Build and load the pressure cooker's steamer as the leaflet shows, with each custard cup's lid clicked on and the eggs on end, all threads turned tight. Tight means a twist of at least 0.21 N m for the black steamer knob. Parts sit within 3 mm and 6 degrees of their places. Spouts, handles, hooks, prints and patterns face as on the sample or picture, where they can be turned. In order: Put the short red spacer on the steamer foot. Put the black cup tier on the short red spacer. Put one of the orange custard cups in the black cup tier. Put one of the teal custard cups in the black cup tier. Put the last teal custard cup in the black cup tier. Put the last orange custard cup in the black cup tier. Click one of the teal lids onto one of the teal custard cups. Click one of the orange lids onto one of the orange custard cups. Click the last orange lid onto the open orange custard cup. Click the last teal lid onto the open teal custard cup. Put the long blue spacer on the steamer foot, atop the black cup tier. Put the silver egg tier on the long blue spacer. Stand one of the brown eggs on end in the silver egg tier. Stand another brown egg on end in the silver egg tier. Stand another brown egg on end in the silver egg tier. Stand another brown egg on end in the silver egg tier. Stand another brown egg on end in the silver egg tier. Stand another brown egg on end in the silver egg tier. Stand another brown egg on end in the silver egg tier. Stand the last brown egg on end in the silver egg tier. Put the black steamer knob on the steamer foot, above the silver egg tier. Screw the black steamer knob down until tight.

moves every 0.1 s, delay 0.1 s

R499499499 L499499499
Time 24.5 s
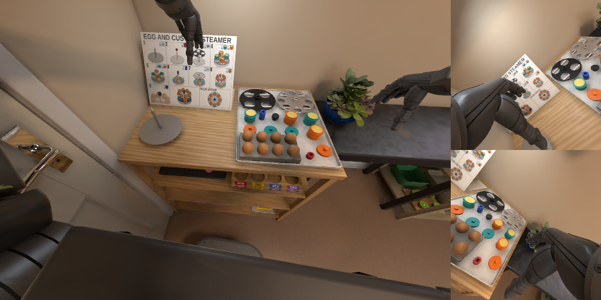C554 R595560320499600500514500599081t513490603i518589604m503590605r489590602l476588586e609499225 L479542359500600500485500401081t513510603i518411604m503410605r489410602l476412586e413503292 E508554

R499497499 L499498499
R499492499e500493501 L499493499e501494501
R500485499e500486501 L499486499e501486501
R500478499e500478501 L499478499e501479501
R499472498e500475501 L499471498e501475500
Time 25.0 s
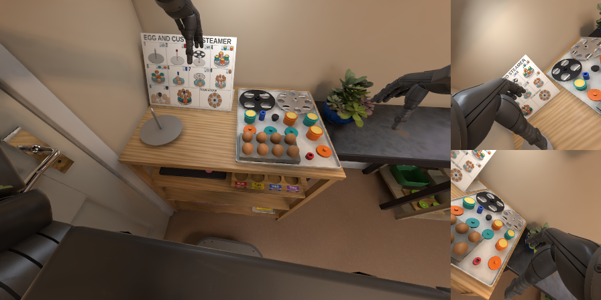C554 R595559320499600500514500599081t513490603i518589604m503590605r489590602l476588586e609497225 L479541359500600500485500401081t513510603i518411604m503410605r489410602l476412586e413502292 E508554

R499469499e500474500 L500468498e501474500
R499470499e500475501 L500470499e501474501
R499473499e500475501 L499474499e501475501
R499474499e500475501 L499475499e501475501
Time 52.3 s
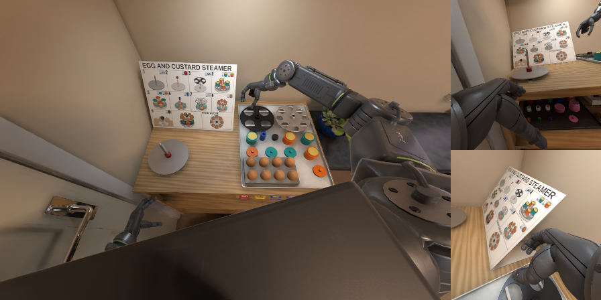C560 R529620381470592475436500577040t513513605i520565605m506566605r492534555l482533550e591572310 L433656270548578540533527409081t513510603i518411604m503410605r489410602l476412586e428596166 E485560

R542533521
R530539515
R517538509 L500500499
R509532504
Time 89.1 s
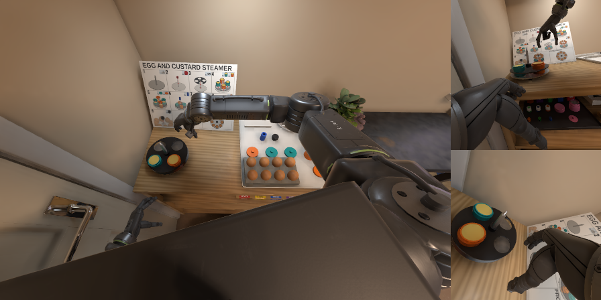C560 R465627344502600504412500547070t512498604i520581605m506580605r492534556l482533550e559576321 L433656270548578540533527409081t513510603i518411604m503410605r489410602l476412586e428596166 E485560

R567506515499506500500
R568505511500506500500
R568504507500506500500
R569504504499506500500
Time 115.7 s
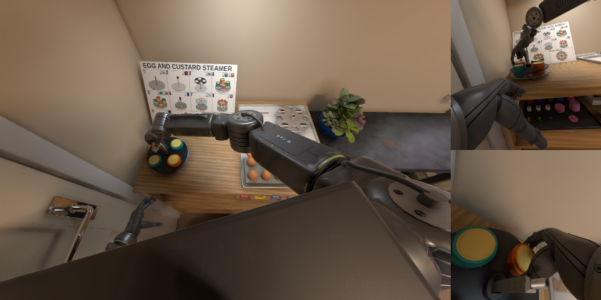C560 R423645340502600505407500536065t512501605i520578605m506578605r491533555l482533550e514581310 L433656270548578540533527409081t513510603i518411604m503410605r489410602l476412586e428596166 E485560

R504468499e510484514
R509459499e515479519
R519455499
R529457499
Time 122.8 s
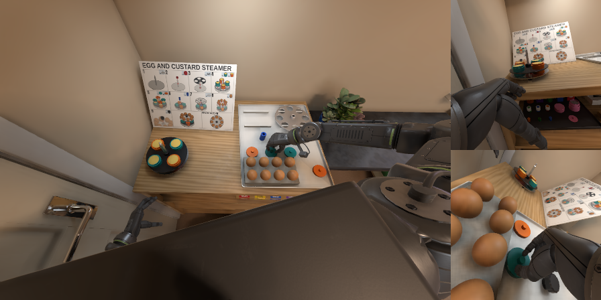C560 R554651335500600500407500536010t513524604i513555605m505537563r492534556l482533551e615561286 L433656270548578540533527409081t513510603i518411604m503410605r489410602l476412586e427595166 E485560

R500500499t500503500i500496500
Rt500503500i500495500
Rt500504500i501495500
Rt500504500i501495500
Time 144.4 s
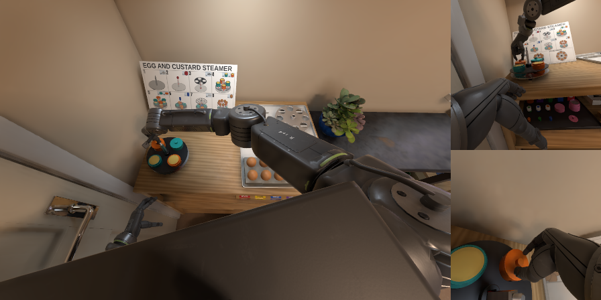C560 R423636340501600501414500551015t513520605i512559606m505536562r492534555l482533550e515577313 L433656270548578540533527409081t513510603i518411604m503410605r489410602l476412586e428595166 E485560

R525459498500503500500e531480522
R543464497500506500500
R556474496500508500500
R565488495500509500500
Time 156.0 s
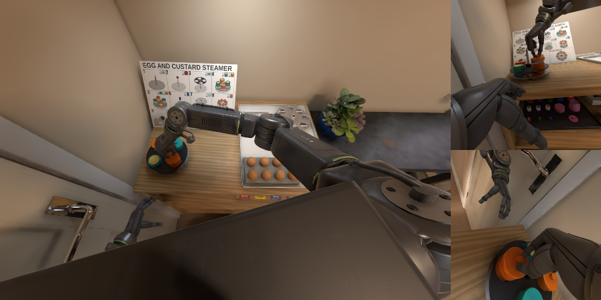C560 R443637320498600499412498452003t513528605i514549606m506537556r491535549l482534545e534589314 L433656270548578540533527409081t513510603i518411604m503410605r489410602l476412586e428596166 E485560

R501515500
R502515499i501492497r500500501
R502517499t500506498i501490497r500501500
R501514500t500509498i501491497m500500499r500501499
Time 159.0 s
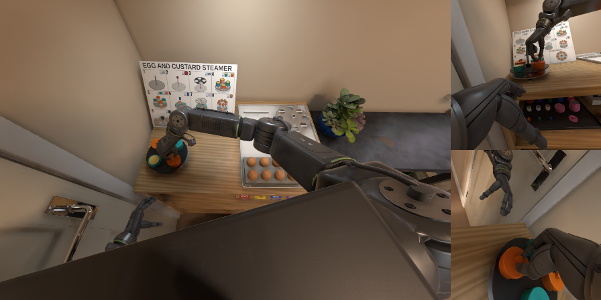C560 R443639321498600499412498452005t513526604i514550606m506537556r492535549l482534545e533590313 L433656270548578540533527409081t513510603i518411604m503410605r489410602l476412586e428596166 E485560

Rt500491500i499508500m500499503r500499502l500499503
Rt500491500m500499503r500498503
Rt500493500m499500504r500498503l501500503
Rm499499503r500500502
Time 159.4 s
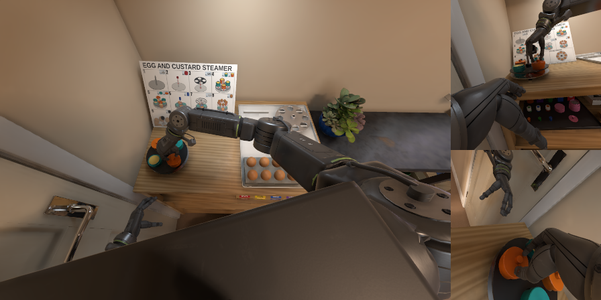C560 R443639321498600499412498452017t513518604i513558606m506537559r492533552l482533547e533590313 L433656270548578540533527409081t513510603i518411604m503410605r489410602l476412586e428596166 E485560

Rm500500502r500500502
Rt500499500m500500502l500500502
Rt500501500r500500501
R501498500r500501501
R502490500t500502500
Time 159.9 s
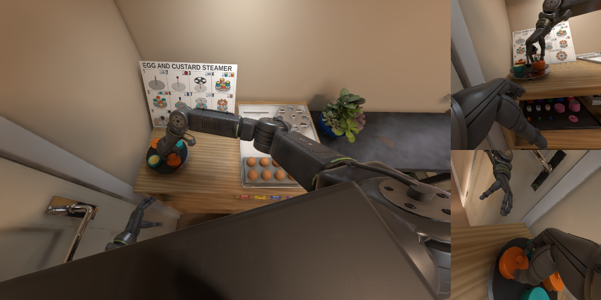C560 R443639321498600499412498452019t513516604i513558606m505536562r492534555l482533550e533590313 L433656270548578540533527409081t513510603i518411604m503410605r489410602l476412586e428596166 E485560

R507481500500501500500i500501500e509491508
R524479502500505500500t500502500
R544484504500509500500t500502500
R560492506500512500500
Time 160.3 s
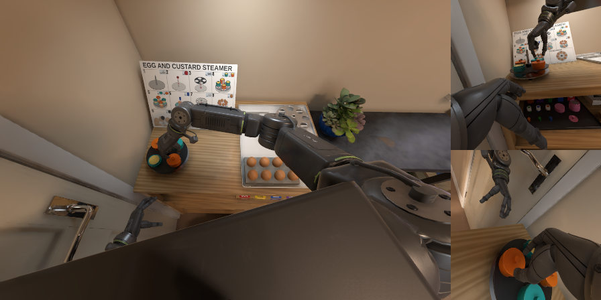C560 R450633321498600499410498456017t513518604i513559606m505536562r492534555l482533550e543588316 L433656270549577540533527409081t513510603i518411604m503410605r489410602l476412586e428596166 E485560

R567499506500513500500
R569503506500513500500
R569504506499514499500
R569504506499514499500
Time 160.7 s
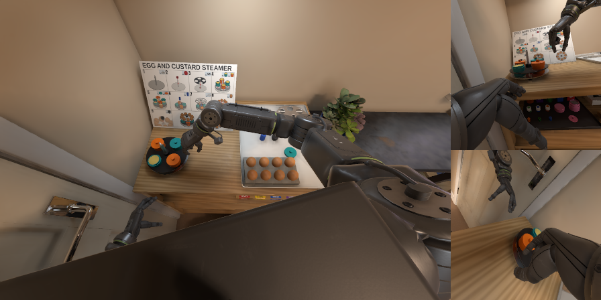C560 R472633324498600500404498471017t513519604i513559606m505536562r492534555l482533550e566589313 L433655270548578540533527409081t513510603i518411604m503410605r489410602l476412586e428596166 E485560

R569504506499514499500e565488480
R569504507500514499500
R569504507500514499500
R569504506500514499500
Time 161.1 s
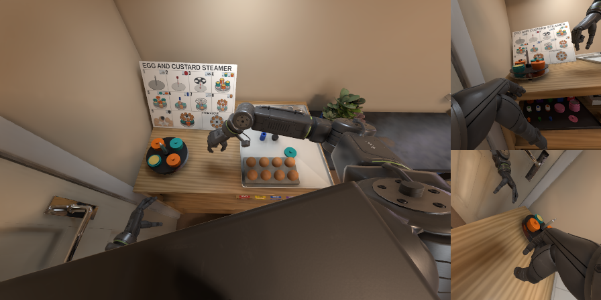C560 R499635327498600500400498490016t513519604i513559606m505536562r492534555l482533550e589584305 L433656270548578540533527409081t513510603i518411604m503410605r489410602l476412586e428596166 E485560

R568504506500514499500
R568504506500514499500
R568503506499513500500
R568503506499513500500
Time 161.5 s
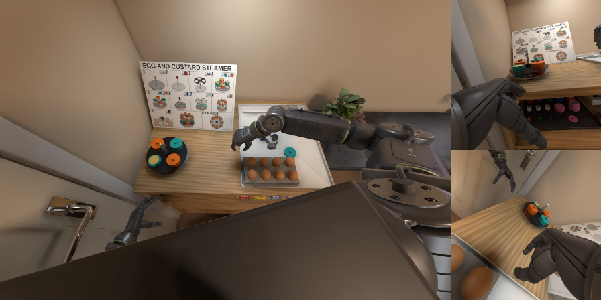C560 R523636329498600500400498507016t513519604i513559606m505536562r492534555l482533550e606575294 L433656270548578540533527409081t513510603i518411604m503410605r489410602l476412586e427596166 E485560

R568504507500514499500
R567504507500514499500
R567504507500514499500
R567503507500514499500
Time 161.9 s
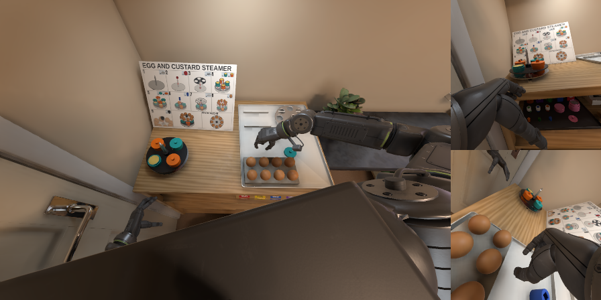C560 R547638332499600500403499524016t513519604i513559606m505536562r492534555l482533550e617564283 L433656270548578540533527409081t513510603i518411604m503410605r489410602l476412586e427596166 E485560

R567503507500514499500
R563504506500513499500
R557505505500512499500
R546506504500509499500
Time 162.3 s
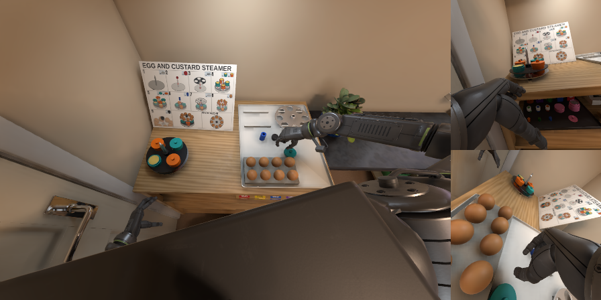C560 R566639334499600500407499537016t513519604i513559606m505536562r492534555l482533550e621554276 L433656270548578541533527409081t513510603i518411604m503410605r489410602l476412586e427596166 E485560

R534507504500507500500
R521508502500504500500
R512507501
R505505500500501499500
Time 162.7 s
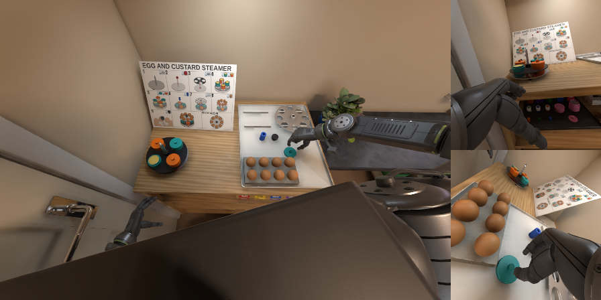C560 R576642335499600500410499543016t513519604i513559606m505536562r492534555l482533550e621552275 L433656270548578540533527409081t513510603i518411604m503410605r489410602l476412586e427596166 E485560

hold
R499500499
hold
hold
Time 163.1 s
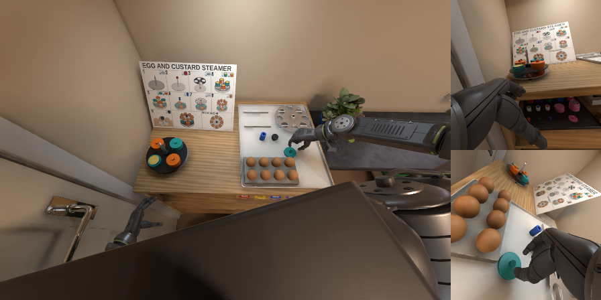C560 R576643335500600500410500544016t513519604i513559606m505536562r492534555l482533550e621552275 L433656270548578540533527409081t513510603i518411604m503410605r489410602l476412586e427596166 E485560

hold
hold
R498499500
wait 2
R498500499
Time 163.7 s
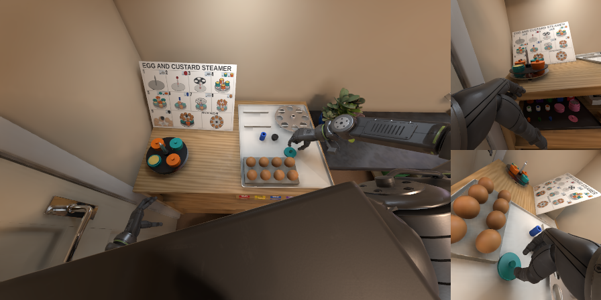C560 R576642335500600500410500544016t513519604i513559606m505536562r492534555l482533550e621552275 L433656270548578540533527409081t513510603i518411604m503410605r489410602l476412586e427596166 E485560

hold
hold
hold
R500507500
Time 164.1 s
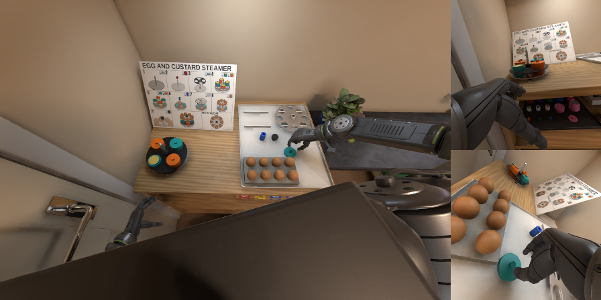C560 R576643335500600500410500544016t513519604i513559606m505536562r492534555l482533550e621552275 L433656270548578540533527409081t513510603i518411604m503410605r489410602l476412586e427596166 E485560

R501515499
R501520499
R501520499t500502500i500496500
R500516500t500504500i500494500
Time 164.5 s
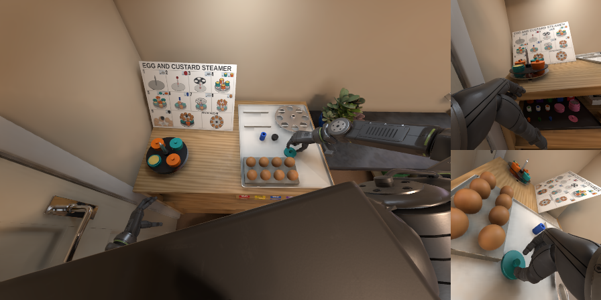C560 R576649335500600500410500544015t513520604i513558606m505536562r492534555l482533550e620556276 L433656270548578540533527409081t513510603i518411604m503410605r489410602l476412586e427596166 E485560

R500511500t500504500i500494500
Rt500504500i501494500
R499502499t500504500i501494500
R499500499i501493500
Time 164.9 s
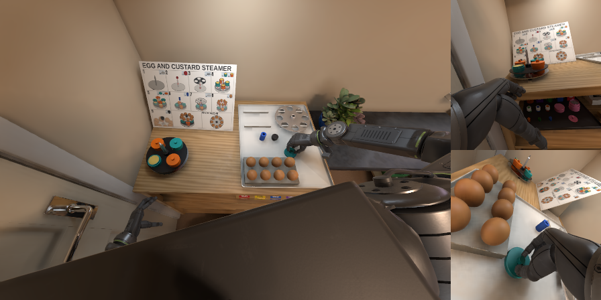C560 R576651335500600500410500544007t513524604i514551606m505536562r492534555l482533550e620558277 L433656270548578540533527409081t513510603i518411604m503410605r489410602l476412586e427596166 E485560

Rt499504500i500494500
Rt500502500
Rt501504499i501494498m500500499l500500499
Rt501509497i502490496m500500498r500500498l500500498
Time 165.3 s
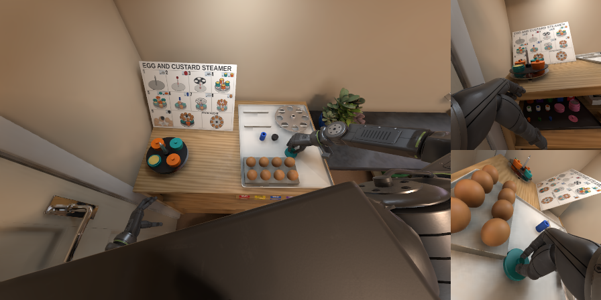C560 R576651335500600500410500544005t513525605i513547606m505536562r492534555l482533550e620558277 L433656270548578541533527409081t513510603i518411604m503410605r489410602l476412586e427596166 E485560

R500499499t501513496i502488495m500500497
R499490499m500500497r500500497l501500498
R496479499t502514496i502488495m500500497l501500498
R486466499m500500497r500500498
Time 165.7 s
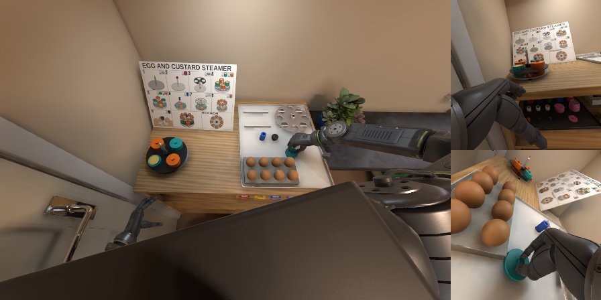C560 R576649335500600500410500544003t513525604i514547606m505537559r492534552l483533548e620556276 L433656270548578540533527409081t513510603i518411604m503410605r489410602l476412586e427596166 E485560

R474459497t502513496r500500498l500500498
R459461495500499500500m500500497r500500498l500500498
R447469494500498500500
R439477494m500500498r500500498l500500498
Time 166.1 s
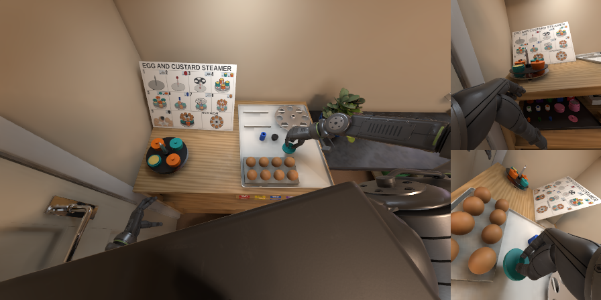C560 R564636334501600500410500543003t513526604i514547606m505537555r492534550l482533545e621552275 L433656270548578541533527409081t513510603i518411604m503410605r489410602l476412586e427596166 E485560

R435484494500498501500
R434487494500498501500m500501498r500501498l500501498
R434489493500498500500e485530525
R435489493500498500500e480533528
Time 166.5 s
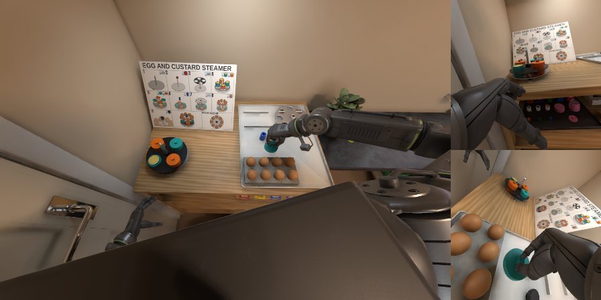C560 R541631331500600500408500540004t513526604i514547606m505538553r492534548l482534543e618561281 L433656270548578540533527409081t513510603i518411604m503410605r489410602l476412586e427596166 E485560

R434489493
R434489493500498501500r499501499l500501500
R434489493
R435489493501498500500
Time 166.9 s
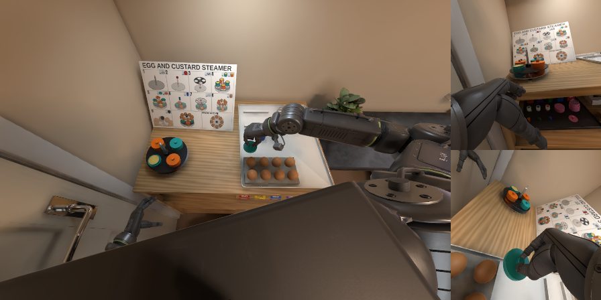C560 R515627329500600500407500538004t513526604i514547606m505538553r491535547l482535543e608574293 L433655270548578540533527409081t513510603i518411604m503410605r489410602l476412586e427596166 E485560

R435489492501498500500
R435489492501498500500
R434489492500498501500
R434489493500498501500
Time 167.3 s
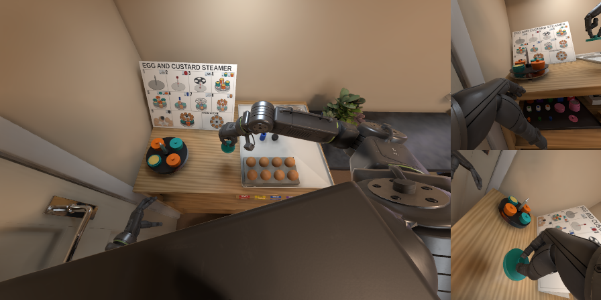C560 R492623327500600500406500535004t513526604i514547606m505538553r491535547l482535543e590585304 L433656270548578540533527409081t513510603i518411604m503410605r489410602l476412586e427596166 E485560

R435489493500498501500e438514526
R435489492501498500500
R435489492501498500500
R435489492501498500500e436497519
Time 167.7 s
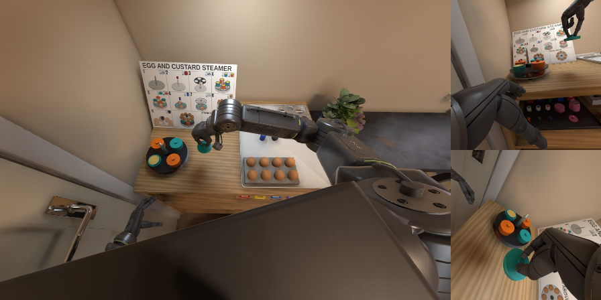C560 R472620325500600500406500533004t513526604i514547606m505538553r491535547l482535543e568590312 L433656270548578540533527409081t513510603i518411604m503410605r489410602l476412586e428596166 E485560

R435489492500498501500e438489518
R436489492500498501500e438487513
R436491492500497501500e438483509
R436494492e439481505
